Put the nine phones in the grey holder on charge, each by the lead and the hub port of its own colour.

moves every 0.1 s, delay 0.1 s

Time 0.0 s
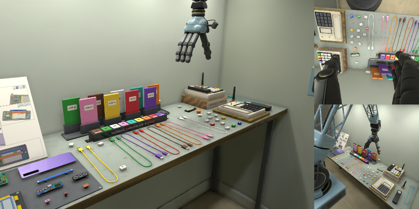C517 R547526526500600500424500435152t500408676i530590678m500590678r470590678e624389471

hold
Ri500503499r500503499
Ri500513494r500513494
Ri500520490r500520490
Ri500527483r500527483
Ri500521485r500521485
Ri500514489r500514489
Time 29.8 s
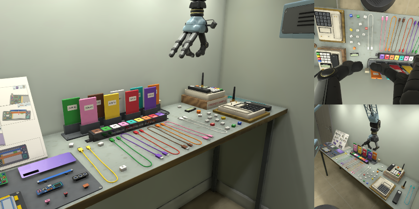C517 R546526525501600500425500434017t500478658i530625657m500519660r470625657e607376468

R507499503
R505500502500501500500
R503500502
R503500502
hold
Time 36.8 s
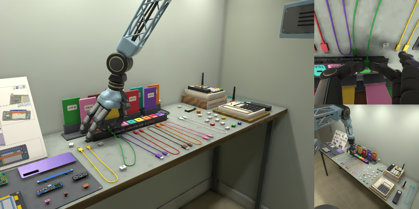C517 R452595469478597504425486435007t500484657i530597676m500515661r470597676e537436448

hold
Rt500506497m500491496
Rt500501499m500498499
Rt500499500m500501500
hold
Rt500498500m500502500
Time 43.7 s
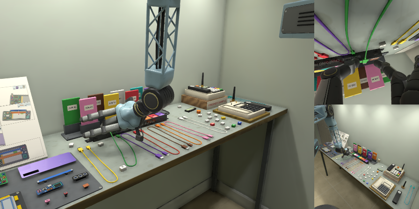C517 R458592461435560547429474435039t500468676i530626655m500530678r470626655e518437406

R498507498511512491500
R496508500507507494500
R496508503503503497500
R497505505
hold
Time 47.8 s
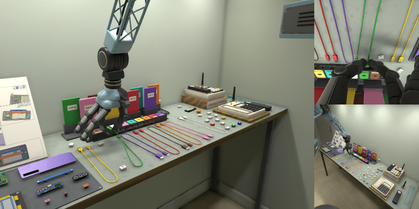C517 R458590458495600508422501437001t500489676i530626655m500513679r470626655e518432399

R495501509482498487500e509537550
R494501510486499491500e508537540
R494500509493500495500e505527524
R494498507504501504500e500495500
R495496506513501512500
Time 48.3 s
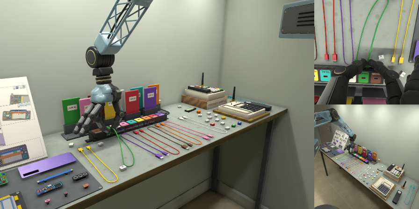C517 R456591462512598487423500436001t500489676i530626655m500513679r470626655e521448419

R497494504518500516500
R499496504520500516500
R498497503521500516500
R499498502521500516500
R500497501521500517500
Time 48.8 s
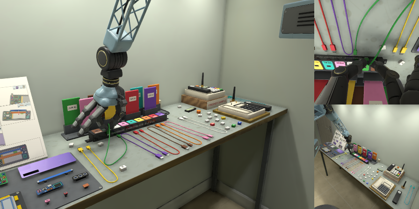C517 R453589465485597518423500436001t500489676i530626655m500513679r470626655e520432408

R501499501520500516500
R501499500518500514500
R501498499512500509500
R501495500
R502490499500500499500
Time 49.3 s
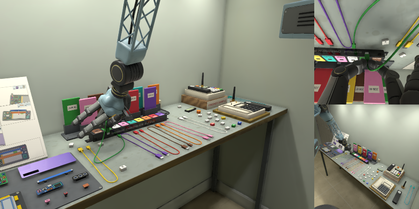C517 R453588465464583542423499436001t500489676i530626655m500513679r470626655e518429395

R504485497496500496500
R505482494493500494500
R506485494491500492500
R504491497493500494500
R502497498496500497500
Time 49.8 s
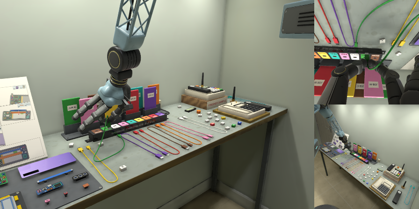C517 R455581463472590534423500436001t500489676i530626655m500513679r470626655e520421396

R500499499
hold
hold
hold
hold
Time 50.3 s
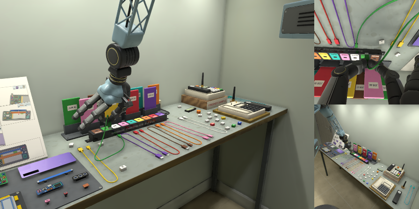C517 R455581463473591532423500436001t500489676i530626655m500513679r470626655e520420397

hold
R500500500
hold
Re501499504
hold
hold
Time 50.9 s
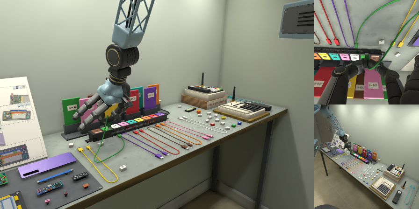C517 R455581463473591532423500436001t500489676i530626655m500513679r470626655e520420398

hold
R505485498e506484504
R509469496e512468502
R514451494499500500500e518453499
R517443493498500499500
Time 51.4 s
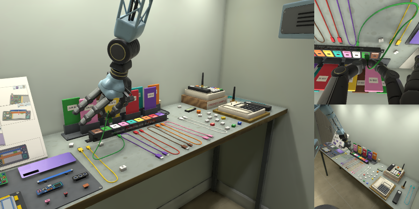C517 R457573462473591532423500436001t500489676i530626655m500513679r470626655e523414399

R516439494498500498500
R515434495497500497500
R514429494496500496500
R512427495495500496500
R509426496495500495500
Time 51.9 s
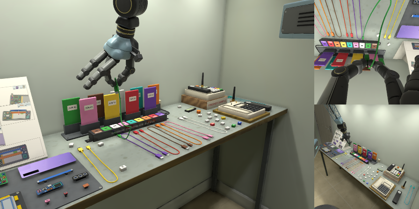C517 R464543459475593529423500436001t500489676i530626655m500513679r470626655e538386397

R507426497495500495500e537458496
R506425497494501495500e535463496
R506426496493501494500e534468498
R509427493493500494500e534470497
R512429486493500494500
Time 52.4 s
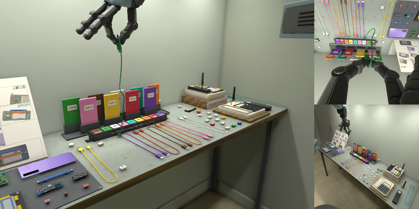C517 R469501457484597519423500436001t500489676i530626655m500513679r470626655e557364396

R520435475494500495500
R528443465494500495500
R536459454494500494500
R540473447493500494500
R542489442494500495500e536480480
